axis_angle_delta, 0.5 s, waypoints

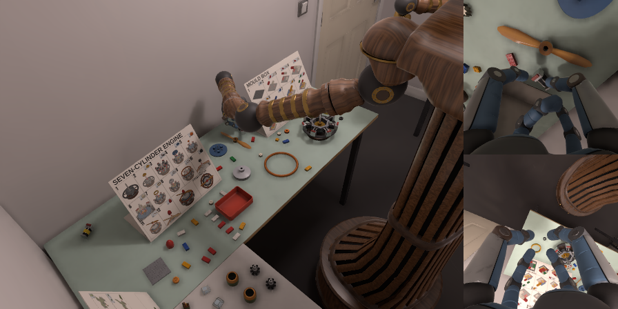R 435 -301 1116, 0 0 -100, 10 100 0, 43, tips 0 -32 179, 32 0 179, 0 31 179, -32 0 179. L 783 306 861, -5 -21 -98, 16 96 -22, 0, tips 0 27 179, 47 0 179, 0 27 120, -47 0 179. Base. Camera -408 981 1965, 64 -32 -70, -52 -85 -9

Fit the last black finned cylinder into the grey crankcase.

right position: 0.0 0.0 0.0; rotation: -0.78 -0.62 0.00 0.1; gripper: 4.3; thumb: 0.0 -0.1 0.0; index: 0.0 0.0 0.0; middle: 0.0 0.0 0.0; ring: 0.0 0.0 0.0
left position: -0.1 -0.1 -1.4; rotation: 0.70 -0.71 -0.02 0.9; index: 0.0 0.0 0.0; middle: 0.0 -0.1 -0.8; ring: 0.0 0.0 0.0
base: 0.0 0.0 0.0
